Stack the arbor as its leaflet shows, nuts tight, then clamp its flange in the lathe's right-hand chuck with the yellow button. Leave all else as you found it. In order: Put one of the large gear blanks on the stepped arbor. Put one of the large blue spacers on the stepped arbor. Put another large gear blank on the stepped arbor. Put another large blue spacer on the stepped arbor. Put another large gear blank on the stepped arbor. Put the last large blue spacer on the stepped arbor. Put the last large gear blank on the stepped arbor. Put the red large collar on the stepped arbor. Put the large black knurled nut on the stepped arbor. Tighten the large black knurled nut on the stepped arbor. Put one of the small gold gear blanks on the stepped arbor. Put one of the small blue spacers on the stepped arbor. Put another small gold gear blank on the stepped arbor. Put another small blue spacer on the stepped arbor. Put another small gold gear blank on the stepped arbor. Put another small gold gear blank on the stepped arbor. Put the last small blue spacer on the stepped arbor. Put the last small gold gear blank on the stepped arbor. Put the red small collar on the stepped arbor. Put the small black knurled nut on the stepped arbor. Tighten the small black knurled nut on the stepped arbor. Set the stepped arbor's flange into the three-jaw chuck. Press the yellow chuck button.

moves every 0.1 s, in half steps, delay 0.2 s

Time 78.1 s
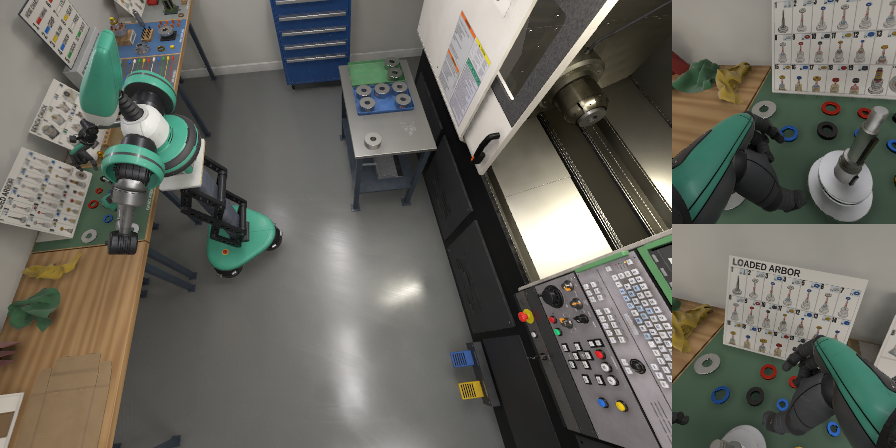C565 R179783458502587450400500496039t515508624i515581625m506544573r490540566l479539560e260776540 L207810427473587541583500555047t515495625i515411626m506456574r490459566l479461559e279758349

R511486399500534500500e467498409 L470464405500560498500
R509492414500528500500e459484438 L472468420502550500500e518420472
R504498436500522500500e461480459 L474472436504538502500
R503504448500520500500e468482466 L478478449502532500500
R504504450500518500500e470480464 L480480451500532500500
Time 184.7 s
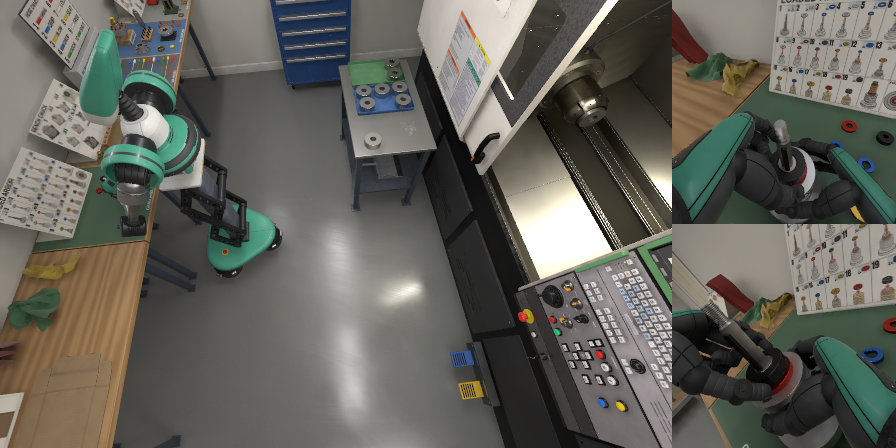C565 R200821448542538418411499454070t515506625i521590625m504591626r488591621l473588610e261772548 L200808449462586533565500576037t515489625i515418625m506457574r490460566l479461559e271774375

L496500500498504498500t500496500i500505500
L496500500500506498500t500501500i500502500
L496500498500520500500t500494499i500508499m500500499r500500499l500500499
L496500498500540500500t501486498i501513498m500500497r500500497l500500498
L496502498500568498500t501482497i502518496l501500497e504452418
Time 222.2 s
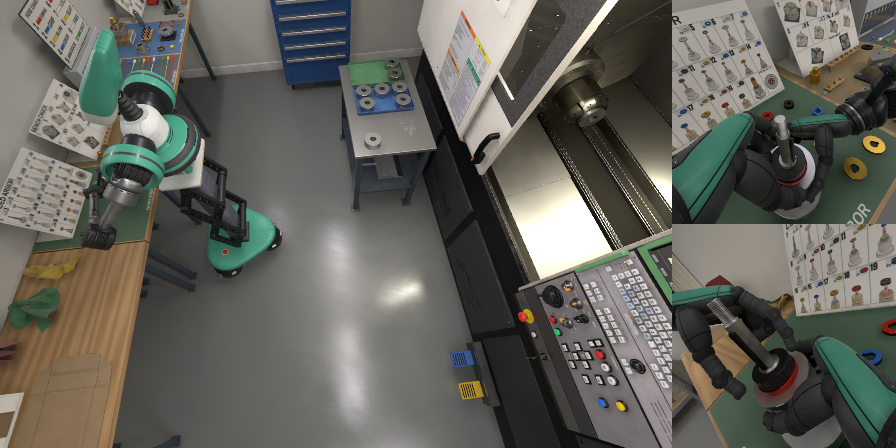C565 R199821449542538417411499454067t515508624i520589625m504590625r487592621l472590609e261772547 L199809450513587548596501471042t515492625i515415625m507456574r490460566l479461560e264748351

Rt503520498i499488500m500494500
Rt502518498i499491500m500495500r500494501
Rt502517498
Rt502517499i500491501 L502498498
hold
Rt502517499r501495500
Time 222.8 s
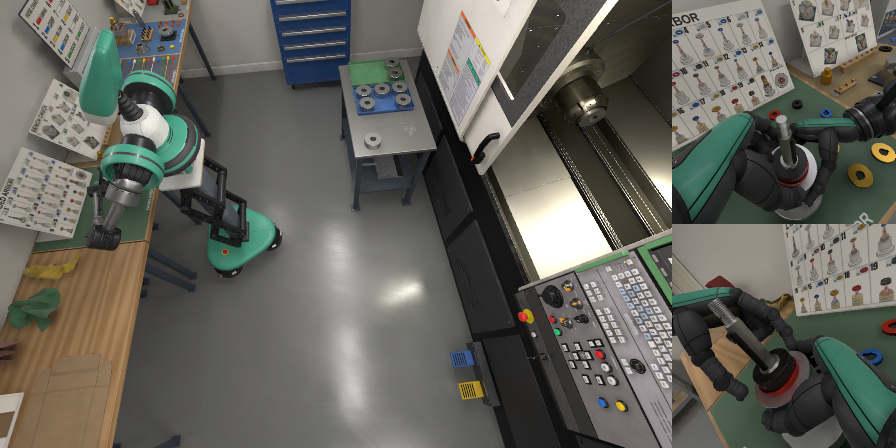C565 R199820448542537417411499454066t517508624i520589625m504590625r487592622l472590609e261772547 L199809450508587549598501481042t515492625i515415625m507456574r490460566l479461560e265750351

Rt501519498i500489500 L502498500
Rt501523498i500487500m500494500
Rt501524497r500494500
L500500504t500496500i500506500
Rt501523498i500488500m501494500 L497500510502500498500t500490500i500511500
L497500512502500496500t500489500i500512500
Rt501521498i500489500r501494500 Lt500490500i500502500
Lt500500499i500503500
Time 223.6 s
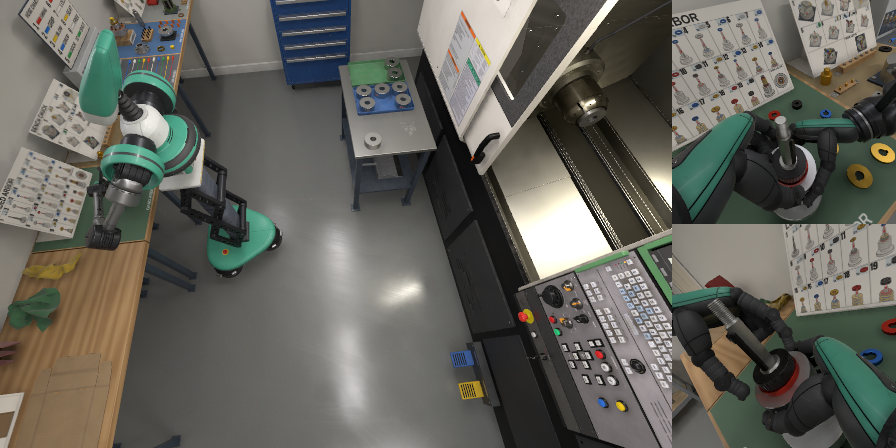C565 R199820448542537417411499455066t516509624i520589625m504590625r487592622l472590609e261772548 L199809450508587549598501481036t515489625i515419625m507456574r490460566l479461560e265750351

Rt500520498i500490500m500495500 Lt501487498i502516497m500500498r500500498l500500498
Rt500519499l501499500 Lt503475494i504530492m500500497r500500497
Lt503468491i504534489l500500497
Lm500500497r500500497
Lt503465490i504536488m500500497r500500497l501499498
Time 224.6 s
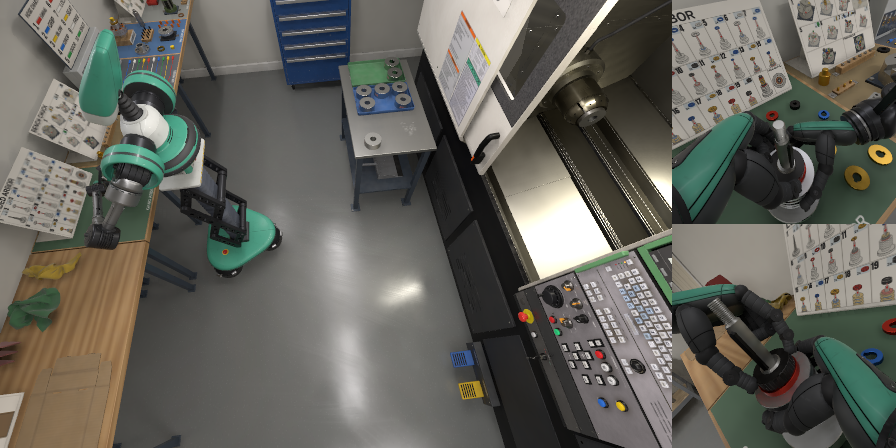C565 R199820448542537418411500454065t516509624i521588625m504590625r488592621l472589609e261772548 L198809451510586549598500480027t515483624i513425625m507456568r490460560l479460555e264750352

Rt499521498i499489501 L502500502500528500500t500473493i504528492m500500497l500499498
Rt499520498 L502500502500524500500i503527493m500499498r499499499
Rt499519498i500490500m500495500 L502500502500516500500t497474493m500499498r499499499l500499499
Ri500489500 Lt496475494i504526494l500499499
Rt499521498i500488500m500494500 L502500500500504498500r500499499
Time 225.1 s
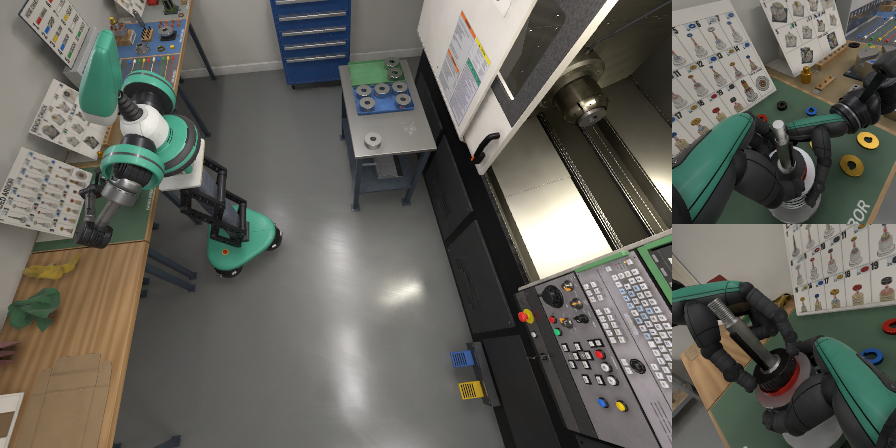C565 R199820448542538417411499454066t516509624i521589625m504590625r488592621l472590609e261772548 L198809451518587546593500463028t519483625i514425625m507456564r491459557l479459552e259744352

Lt495476494
Li505525494r500499499
Rt498519498i499489500
L502500500498504500500t494477494
L502498500498510500500t494475494i504526493
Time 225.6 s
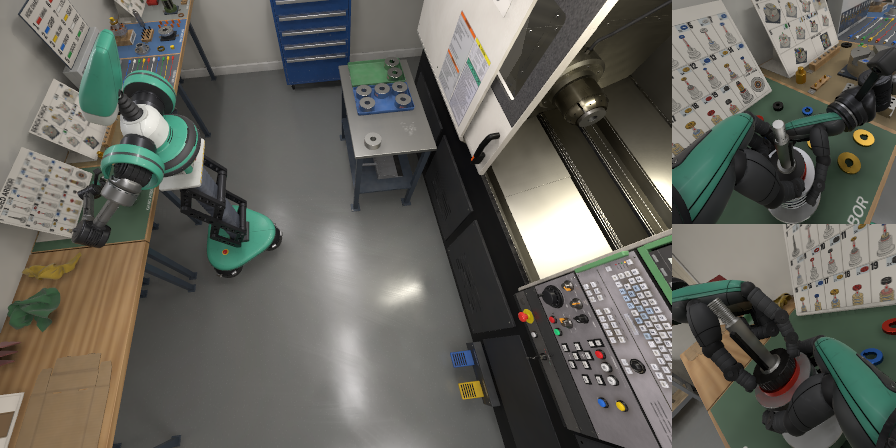C565 R199821448542538417411499454065t516509624i521588625m504590625r488592621l472590609e261772548 L198809451520587546591500459028t519483624i514425625m507455563r490458556l478458551e258744352

L502498502500516498500t494473493i503528492
L500500502500522498500t495472492i504530491
L500498502500522500500e483484508
L500498500500520500500t495472493
Rt498518498i500490500m501495499 L502498500500514500500t494472492
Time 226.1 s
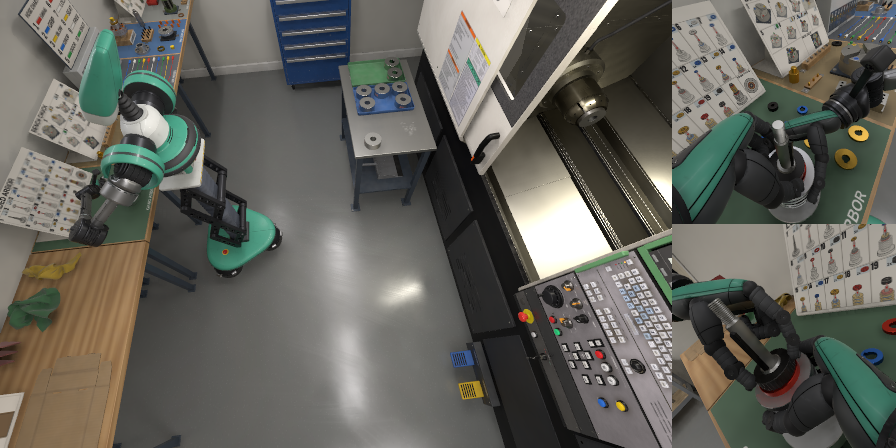C565 R199820448542537417411499454065t516509624i520588625m504590625r488592621l472590609e261772548 L198809451524587544588500453028t518483624i514425625m507455563r490457556l478458551e256742353

L502498500
hold
hold
Rt499509499i500495500m500498500r500497500 Lt496485497i501516497
Rt500499500i500500501m499500500r500500501 Lt500501500i500501500
Ri500501500m500501500r500501500l500501500 Li500499500
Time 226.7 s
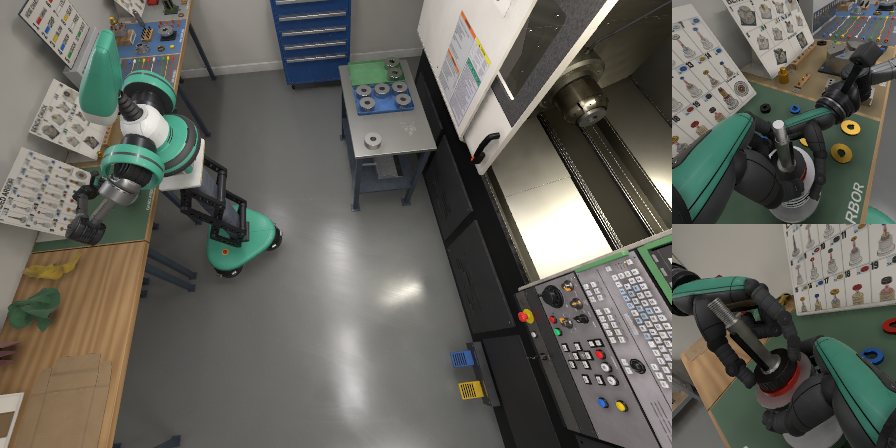C565 R200820448542537417411500454066t516509624i521588625m505590625r488592621l472590609e261772548 L198809451528587541583500444028t518483624i516425625m507455563r490457556l478458551e255741354

Rt500499500i500501500m500502500r500502500l500502499 Lt500501500i501499500
Rt500499500i500501500m500502500r500502500l500503499 Lt500502500i501499500
Rt500498500i500502500m500503500r500503500l500503499 Lt500503500i501498500
Rt499489500i500508500m500508500r500508500l500505498 Lt499504500i500496500m500501504r500501504l501502502
Rt499485500i500513499m500513500r500508500l500511495 Lt498502500i499496500m500501506r500501503l500501503
Rt499484499i500513498m500512500r500508500l500511495 Lt497501500i498498500m500499507r500502507l501502506
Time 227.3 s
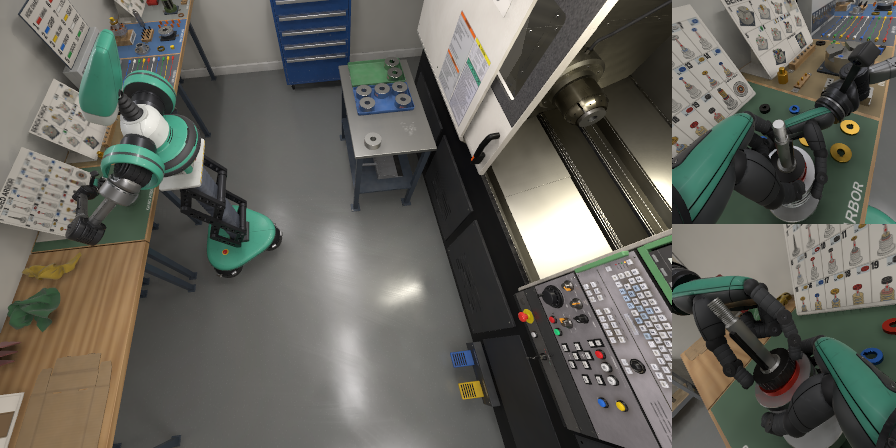C565 R200821448542538418411500454071t516506624i521591625m505592625r488594622l472591608e261772548 L198809451528587541582500443032t518485625i516422625m507455563r490457556l478458551e255741354

Ri500509498r500506500l500508496 Li499501500m500500506r500501504l500501503
Ri500506498l500504498 Lt499499500m500500506
Ri500501500 Li500501500r500500502l500500502
Ri500498501 Lr500500502
R500498502 Lr500500502
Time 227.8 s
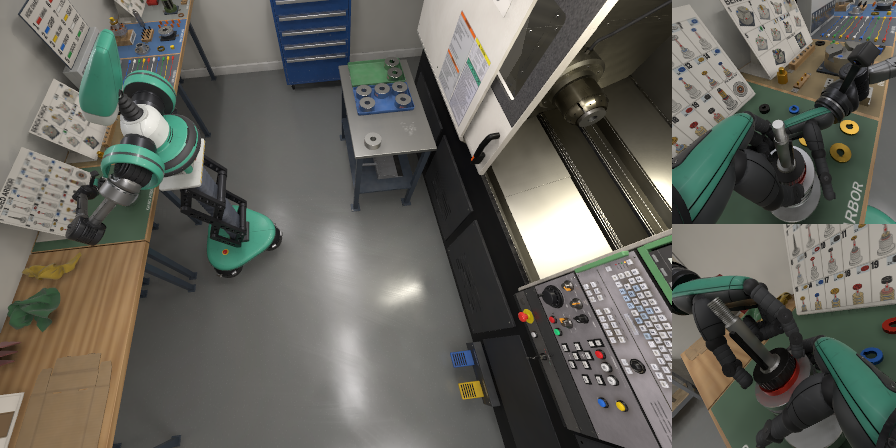C565 R200821448543537418411500454096t515488623i521607623m504606625r488606622l472603603e261772548 L199809451528587541582500443036t515488625i515419625m507456571r490459562l478460556e255741354

R497498508i500497501 L498494500r500500502l500500502
R492496519 L497482496r500500502
R484492534i500498501 L488476482
R476488547i500501500 L474478463l501501501
R472486561502500500500 L465482439
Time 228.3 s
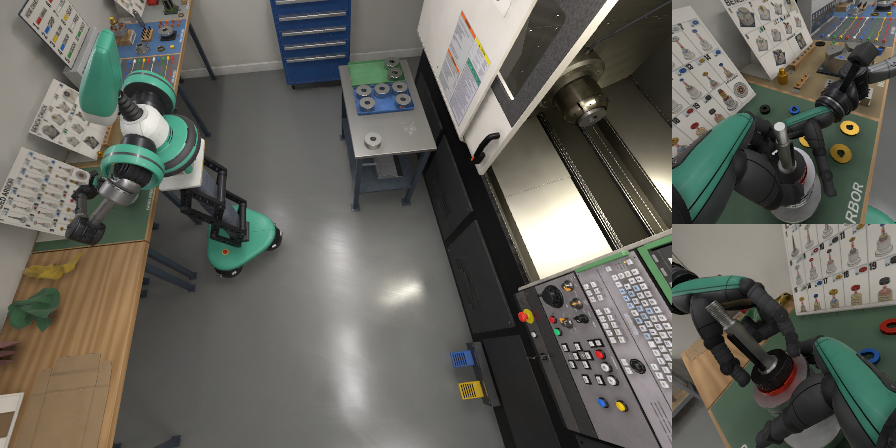C565 R199820450543537418411500454096t515488623i521605624m504607625r488607622l472604602e261772548 L198807451528587541582500443035t515487625i515419625m507456574r490459565l478460559e255740354

R472488577508500499500 L462480417500504498500
R480492576514500498500e493462543 L468480399500508498500
R499496558519500496500 L479478395500510500500
R513500544523502497500 L487476392500510500500
R517500542527504497500 L490476390500512500500e523486477
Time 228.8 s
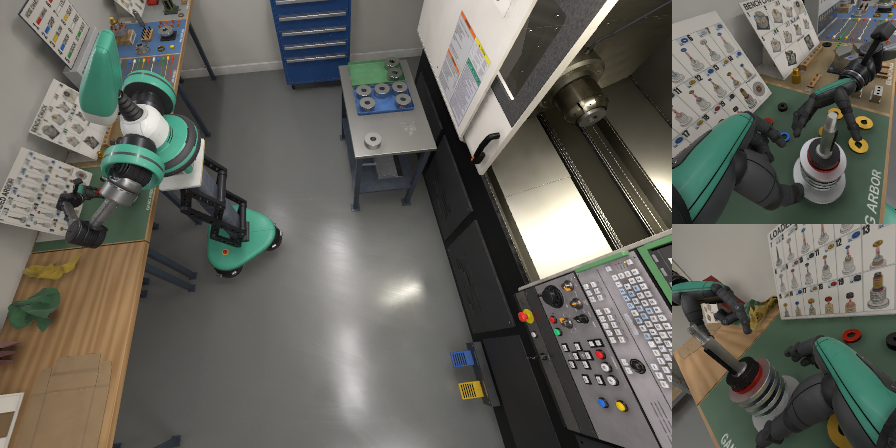C565 R193818467542542420411503455096t515488623i521605624m504607625r488607622l472604602e260766556 L190802434530587540581499441035t515487625i515419625m507456574r490459566l479461560e259739349

R514496546528506502500 L490476390500512498500e516486484
R508492545530506504500 L487476392500512500500e512486487
R507488543530506506500 L487478392500512498500
R503484541527508507500 L487478392500512498500
R503476539525510509500 L487476394500512500500
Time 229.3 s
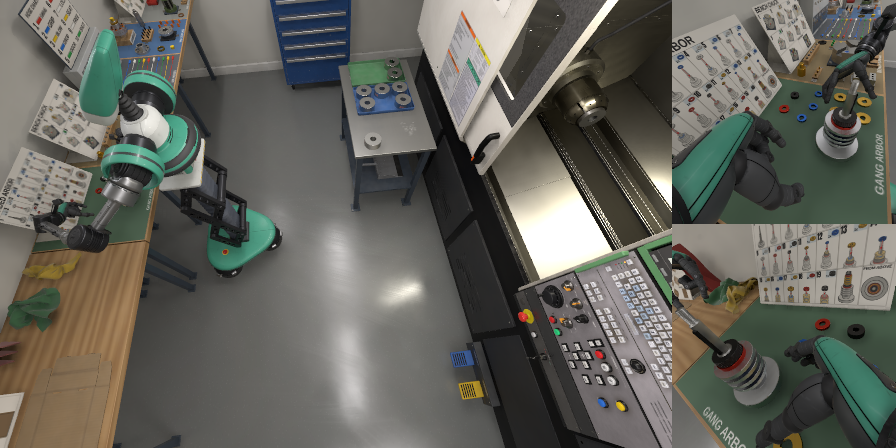C565 R196818479539559430409513460096t515488623i521605624m504607625r488607622l472604602e261753568 L187796406533587537575500433035t515487625i515419625m507456574r490459566l479461560e265736344

R501472536523510511500 L490478400500510500500
R500466530520508515500 L492482418500508500500
R499462526520508517500 L493488443500506498500
R499458520518508516500 L496492465
R499458512514506518500 L498496486498502500500
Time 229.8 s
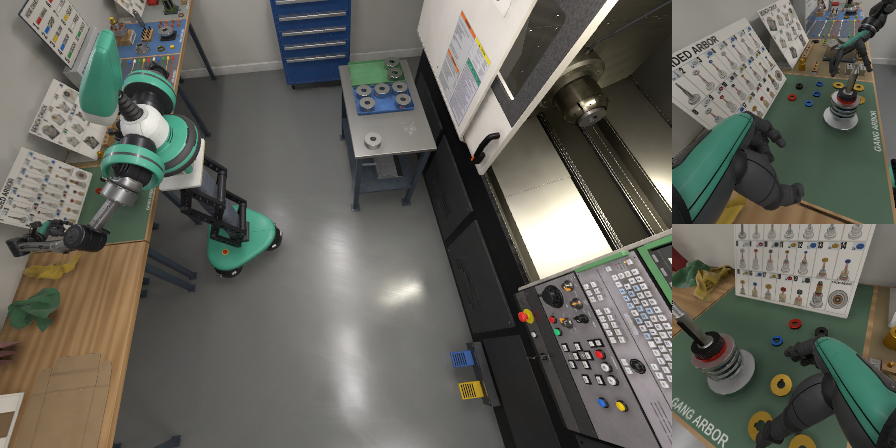C565 R196813489527577442405512472096t515488623i521605624m504607625r488607622l472604602e262739576 L185791379536587534568501427035t515487625i515419625m507456574r490459566l479461560e263734344

R499462506510504515500
R502470502506502513500
R502480502503502508500
R502492500
R500498500
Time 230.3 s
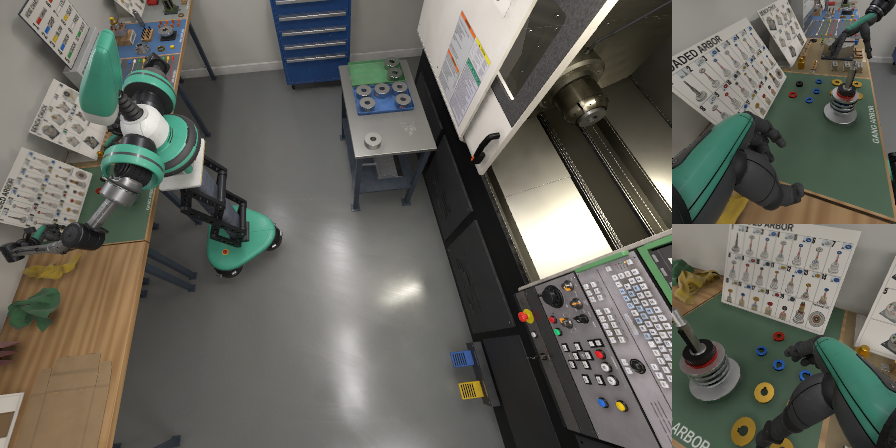C565 R195803493512586451403501478096t515488623i521605624m504607625r488607622l472604602e266731580 L184790375537587533567500426035t515487625i515419625m507456574r490459566l479461560e262734345

hold
hold
L502500500
hold
hold
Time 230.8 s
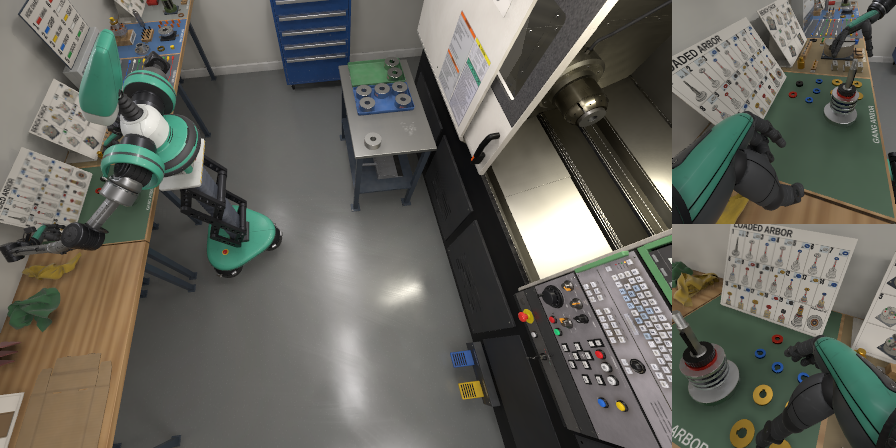C565 R195802493511587451402500478096t515488623i521605624m504607625r488607622l472604602e267731580 L184790375537587533567500426035t515487625i515419625m507456574r490459566l479461560e262734345

R502500498
hold
R500500500
hold
hold
Ri499500500m499493500r500499500
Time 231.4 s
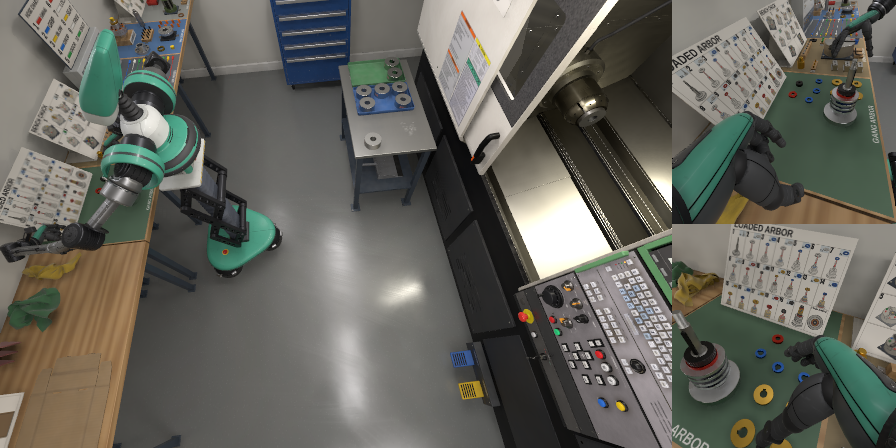C565 R195803493511587451402500478096t515488623i521605624m504607625r488607622l472604602e267731580 L184790375537587533567500426035t515487625i515419625m507456574r490459566l479461560e262734345

Ri497500500m499467494r500480501l500492504
Ri495500499m501444473r501448487l503464506
Rm502447457r502436457l507439487
Rm504470460r502456447l506445461
Rm503491476r502484460l506471455
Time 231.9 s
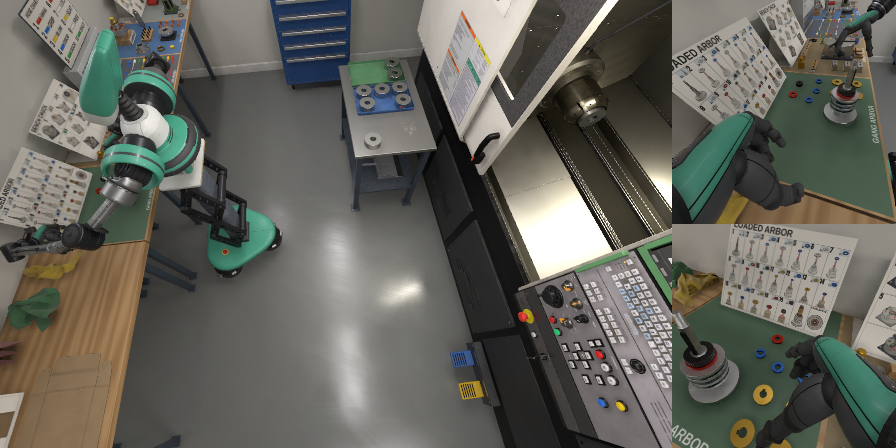C565 R195803493511587451402500478080t515488623i517605624m502561611r488570618l473582609e267731580 L184790375537587533567500426035t515487625i515419625m507456574r490459566l479461560e262734345

Ri499501500m500499490r501499482l502495468
Rm500500494l500500490
hold
Rr500500498l500500498
hold
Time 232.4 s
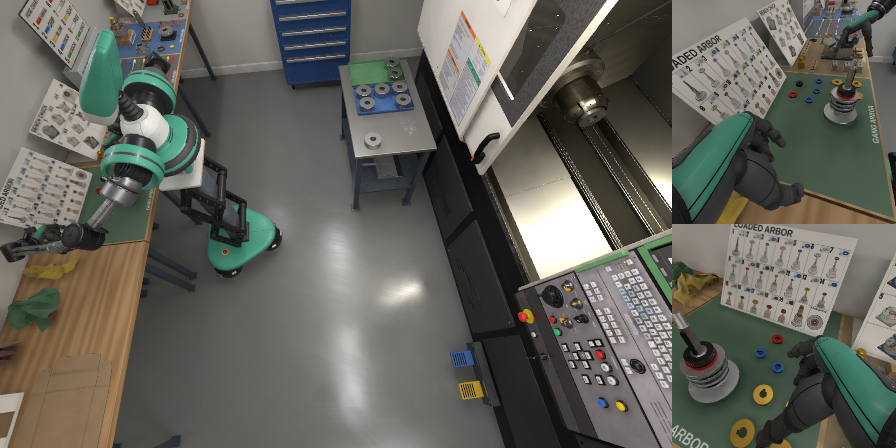C565 R195803493511587451402500478073t515488623i515606623m506544575r490540567l479539562e267731580 L184790375537587533567500426035t515487625i515419625m507456574r490459566l479461560e262734345

R500508502502498500500t500505501i500489502
R495520507t500511502i500484502
R490540517500496500500t500511501i500484501
R485562526500494500500t500513500i500488500
R482574530500492500500t500510500i500489500
R482578532500492500500t500511500i500495500
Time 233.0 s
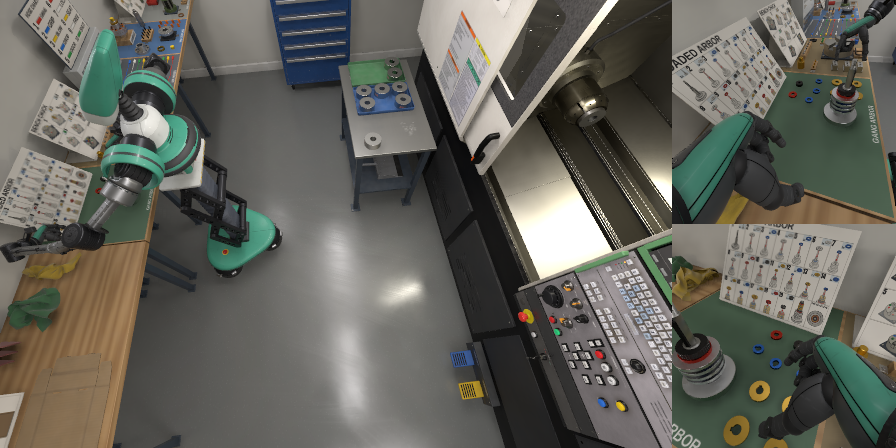C565 R194807494512587452403500477056t515497625i515591626m506544574r490540566l479539560e266732579 L184790375537587533567500426035t515487625i515419625m507456574r490459566l479461560e262734345

R482568528500494502500t500505500i500495500
R487550521502496502500t500504500
R494528513t500503500
R497512508t500504500
Rt500504500
